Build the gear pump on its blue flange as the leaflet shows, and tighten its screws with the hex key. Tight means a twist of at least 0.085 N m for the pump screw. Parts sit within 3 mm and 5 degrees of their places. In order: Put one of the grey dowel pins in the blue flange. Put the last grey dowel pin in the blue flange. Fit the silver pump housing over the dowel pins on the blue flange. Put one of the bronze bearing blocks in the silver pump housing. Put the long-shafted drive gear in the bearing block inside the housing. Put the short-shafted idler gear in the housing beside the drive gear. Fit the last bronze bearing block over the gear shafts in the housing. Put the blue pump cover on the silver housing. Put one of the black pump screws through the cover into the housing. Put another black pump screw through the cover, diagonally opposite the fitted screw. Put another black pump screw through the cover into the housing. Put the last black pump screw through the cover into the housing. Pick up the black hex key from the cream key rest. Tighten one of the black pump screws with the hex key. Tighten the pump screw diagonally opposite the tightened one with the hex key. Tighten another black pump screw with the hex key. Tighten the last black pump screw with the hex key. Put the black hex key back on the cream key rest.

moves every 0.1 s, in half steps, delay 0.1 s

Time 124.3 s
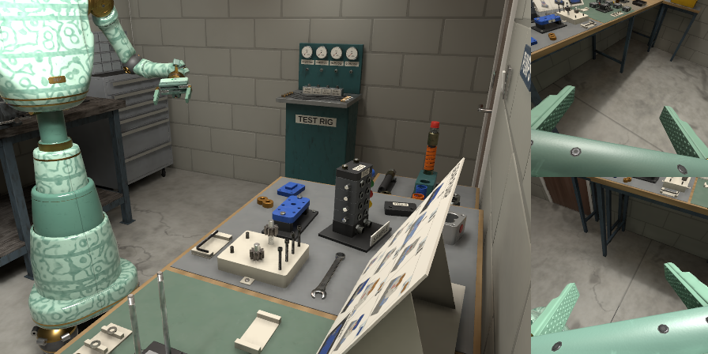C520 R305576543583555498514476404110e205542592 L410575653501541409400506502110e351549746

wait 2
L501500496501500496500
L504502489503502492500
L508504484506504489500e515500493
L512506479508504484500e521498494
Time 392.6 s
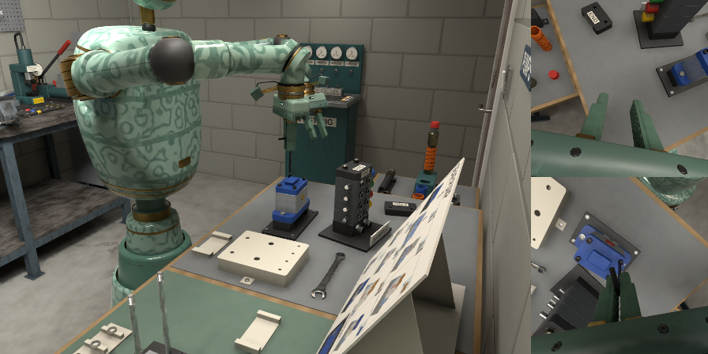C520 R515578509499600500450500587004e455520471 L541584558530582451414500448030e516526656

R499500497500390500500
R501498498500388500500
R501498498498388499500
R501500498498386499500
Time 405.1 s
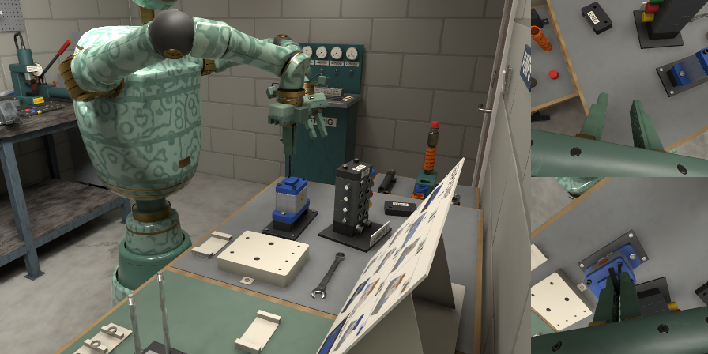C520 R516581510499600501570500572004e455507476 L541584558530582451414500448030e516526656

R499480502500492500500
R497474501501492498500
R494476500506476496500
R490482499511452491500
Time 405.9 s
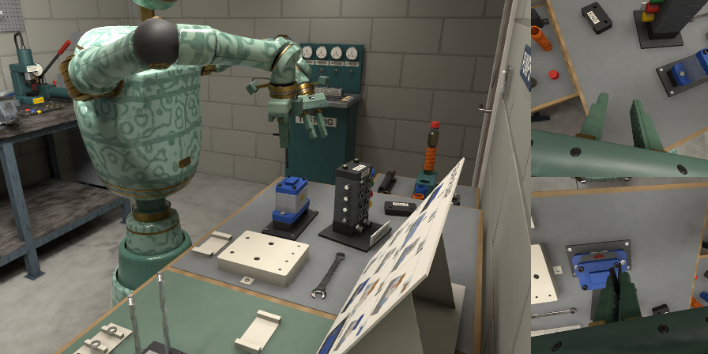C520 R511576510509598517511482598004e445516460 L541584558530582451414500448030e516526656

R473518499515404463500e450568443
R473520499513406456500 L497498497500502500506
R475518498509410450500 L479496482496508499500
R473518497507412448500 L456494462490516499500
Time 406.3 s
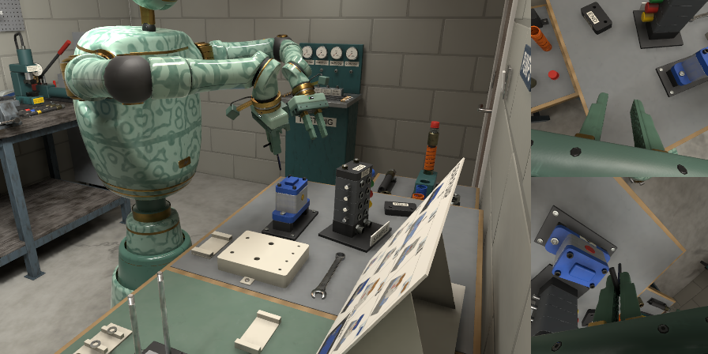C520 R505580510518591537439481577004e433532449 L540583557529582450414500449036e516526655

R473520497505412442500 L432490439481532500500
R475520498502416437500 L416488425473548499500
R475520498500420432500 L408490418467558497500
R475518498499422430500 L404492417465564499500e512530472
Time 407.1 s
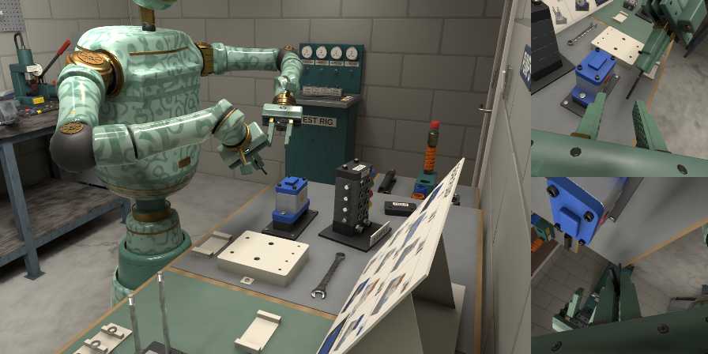C520 R496588509534566568424561479004e411558443 L506582527481555419402495519036e520537643

R482514498492454432500e458536507 L448526453481530500500
R486510497494468449500 L470526471489518501500
R492506499497484472500 L487516487494508500500
hold
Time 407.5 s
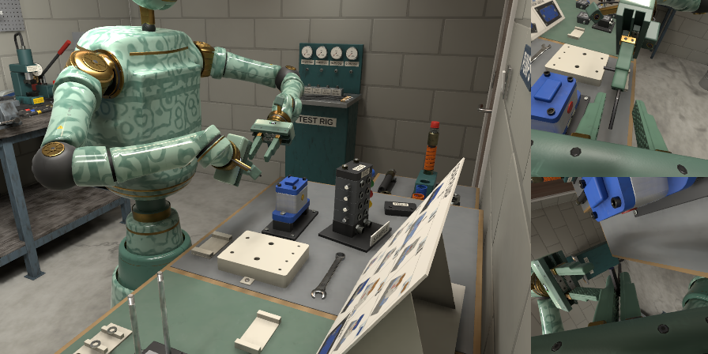C520 R491592508538550577476586456004e400567445 L494587516460543419410500544036e520554633

hold
hold
L495516490500500500486
L489532482
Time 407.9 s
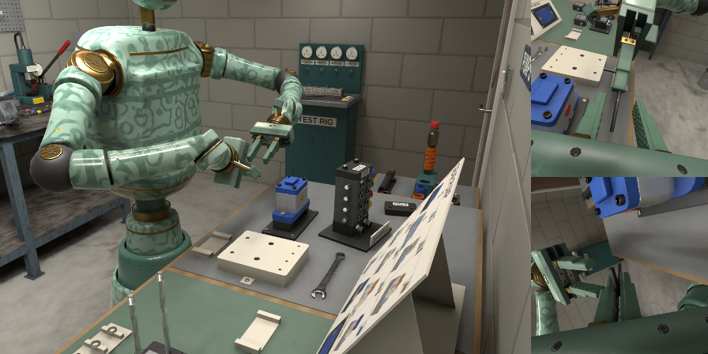C520 R491592508539550577478587455004e400567445 L494588516460542418410500544036e519554633

L487536481
L491530484501500498500
R499498502 L494518492
hold
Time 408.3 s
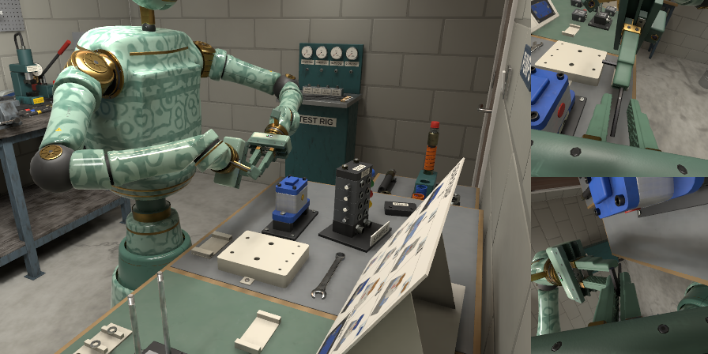C520 R491592508539550577478587455004e400567445 L492595512460543419410501544022e519558628

hold
L500498500500500500478
hold
hold
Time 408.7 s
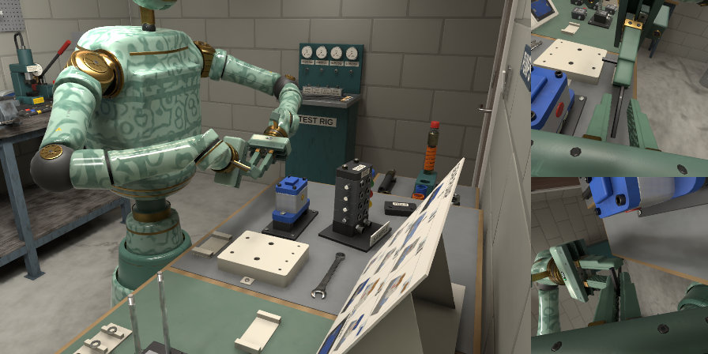C520 R491592508539550577478587455004e400567445 L492595512460543419410501544010e519559628

hold
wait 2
R500500500500500500526
hold
hold
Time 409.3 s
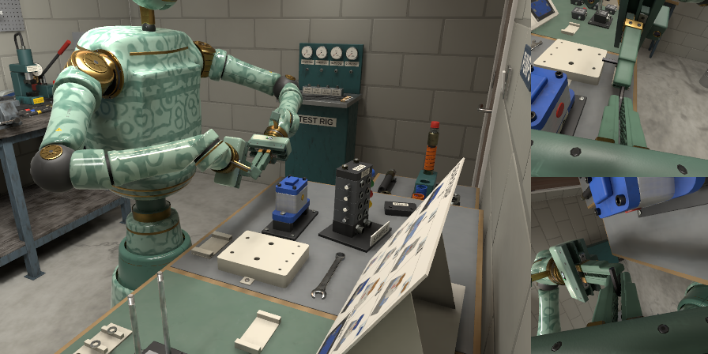C520 R491592508539550577478587455022e400567445 L492595512460543419410501544005e519558628

R497498501
L499500502
hold
R496496494
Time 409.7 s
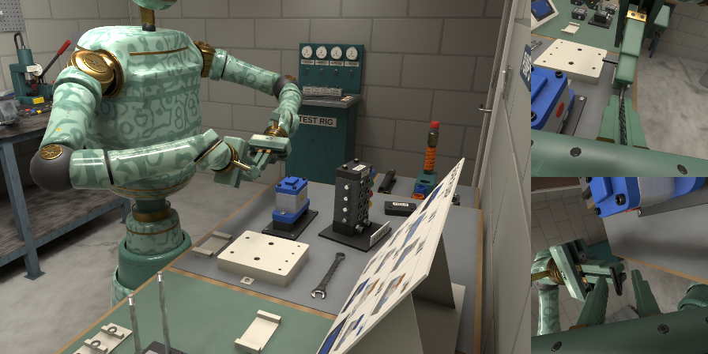C520 R491592508539550577478587455030e400567445 L492595512460543419410501544005e519559628

R491488482
R485480470
R480474459
R481470456492502499500 L491504489503500499500
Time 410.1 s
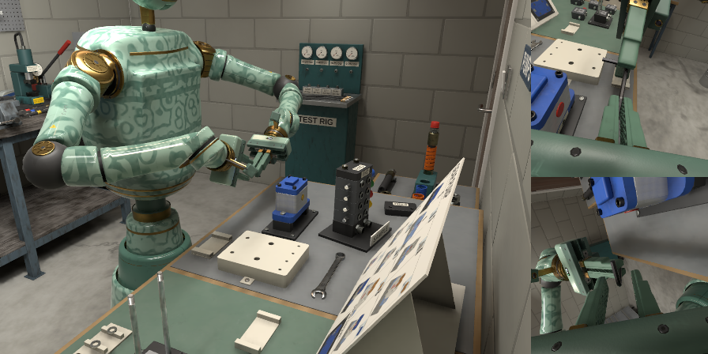C520 R489589503539550577478587455030e398565444 L492595512460543419410501544005e518559628

R488470454475506498500 L476512466508500496500
R497464446461510497500 L461522440515500493500
R504456438450514498500 L447534421525500488500
R511448432442516497500 L441540412535500484500
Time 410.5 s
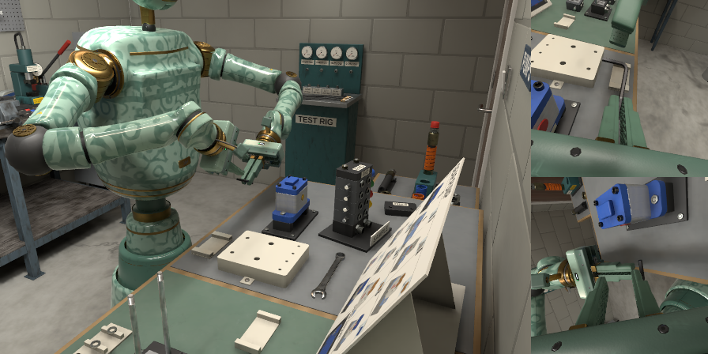C520 R487581492544565562476575439030e393556441 L486600502462551423411500545005e520554617

R514444429439516498500 L441544412537498483500
R516440429439518498500 L441548412537498483500
R517440432442518497500 L445552418536498483500
R519436432440516496500 L452550431528500486500
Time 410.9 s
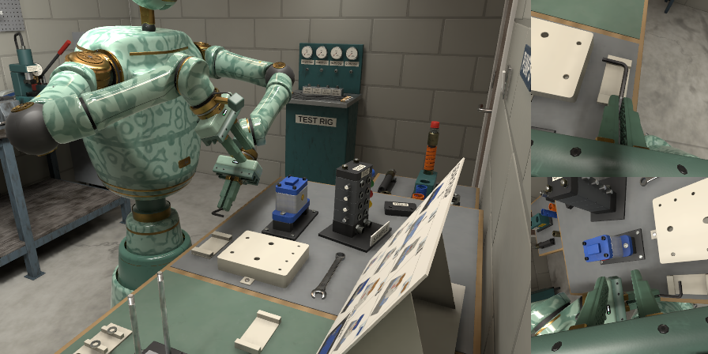C520 R490569476550583522467542416030e397546438 L473610483470574440410499544005e512544585

R517438436442516497500 L467544455516500491500
R516444446450514498500 L482530477508500494500
R514454458460510499500 L494514492
R509472473473506499500
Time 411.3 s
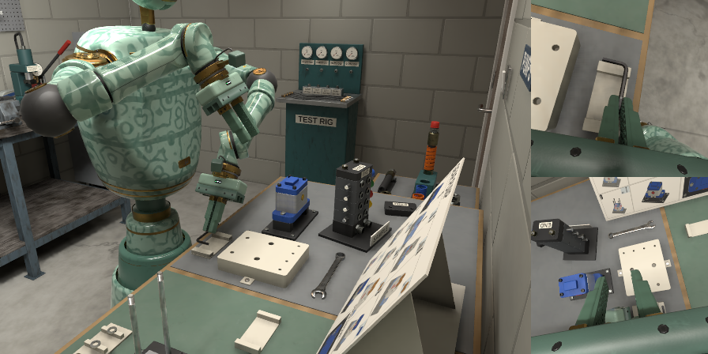C520 R494556463553583483458508410030e406537438 L467618474475582449410500545005e498546568

R502490488
hold
R499498502500502500500
L499498502
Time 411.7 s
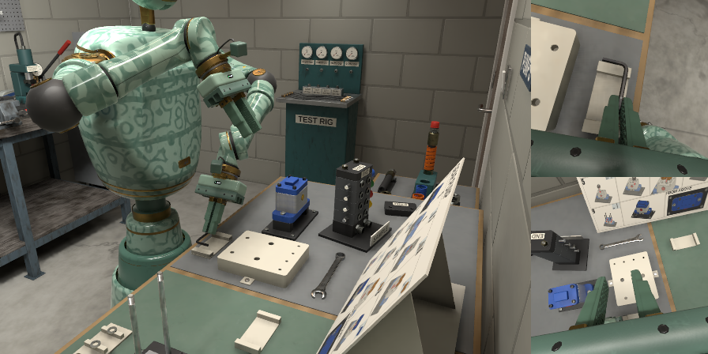C520 R494554460552581475456500410030e408535439 L467618474475582449410500544005e497546568

R499500502
L499504502
L498514499
L498518499499498502500
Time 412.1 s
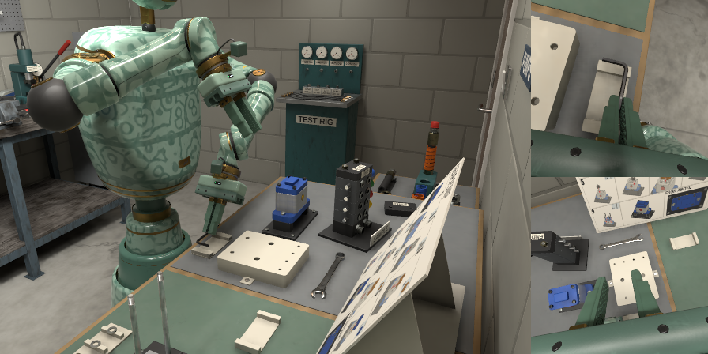C520 R494554460552581474455500411030e408535439 L467620474475582449410500544005e497547568

L499518502
L499514502
hold
hold
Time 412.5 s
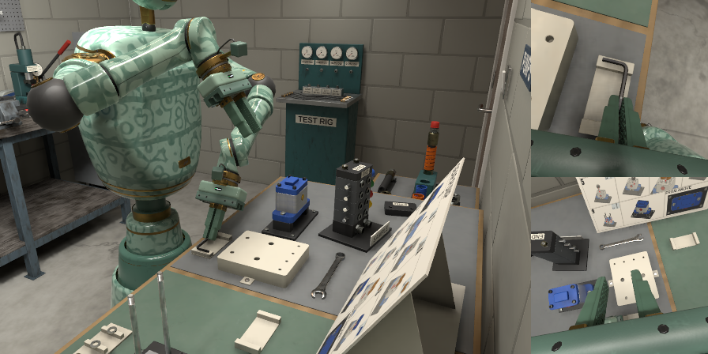C520 R494554460552581474455500411030e408535439 L467622474475582448410500544005e497550568

L500502500500500500517
hold
L498500499
hold
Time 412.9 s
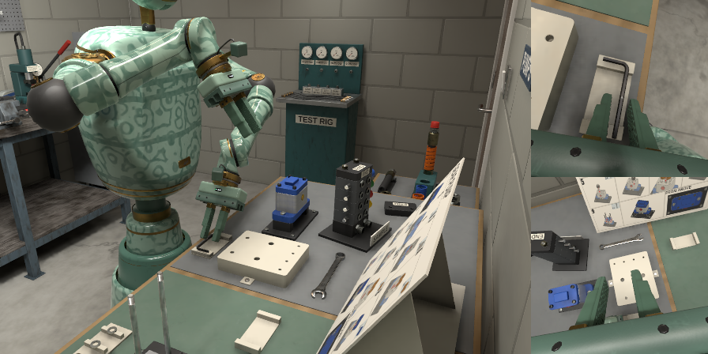C520 R494554460552581474455500411030e408535439 L467623474475582449410500544022e496550568

hold
L499498502
L499496502
L499480502
L499460502
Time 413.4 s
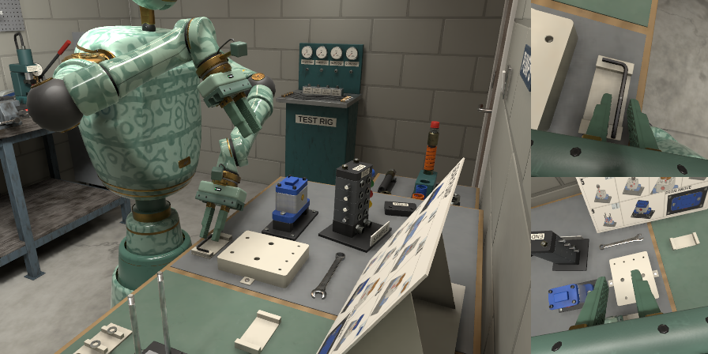C520 R494554460552581474455500411030e408535439 L467622474475582449410500544022e496549568

L504444508
L509434518
L516424533
L521420545e540434539
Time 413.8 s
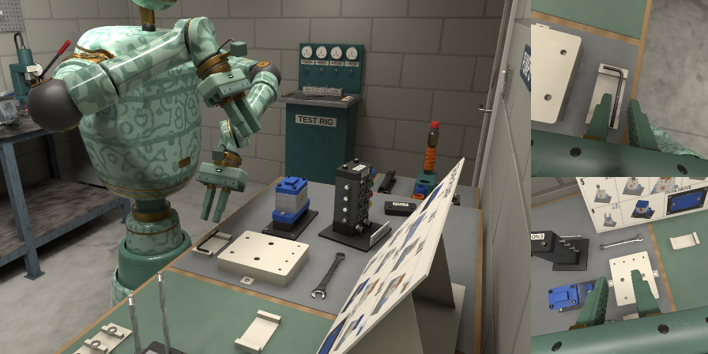C520 R494554460552581474455500411030e408535439 L468609477475582448410500543022e501541570

L519432542e533444539
L514452534e523464531
L506476519e511482517
hold
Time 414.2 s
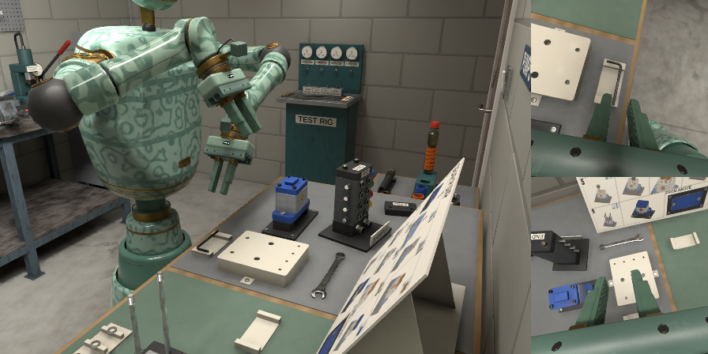C520 R494554460552581474455500411030e408535439 L472596485475582448410500543022e508529578

L499500502
hold
hold
hold
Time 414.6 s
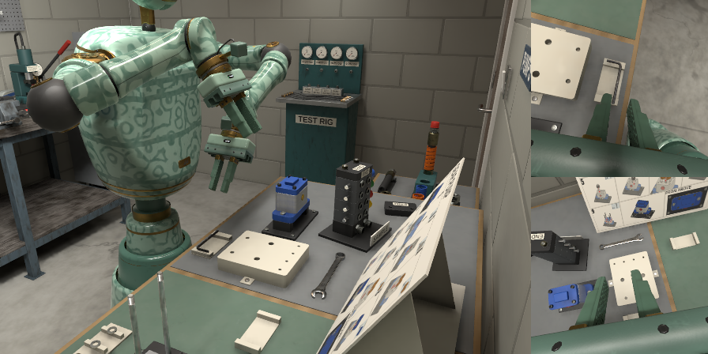C520 R494554460552581474455500411030e408535439 L472596486475582449410499543022e508528579

hold
hold
hold
hold
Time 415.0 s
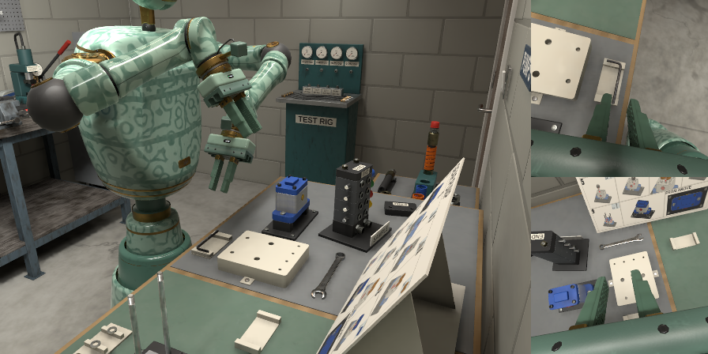C520 R494554460552581474455500411030e408535439 L472596486475582449410499543022e508528579

done
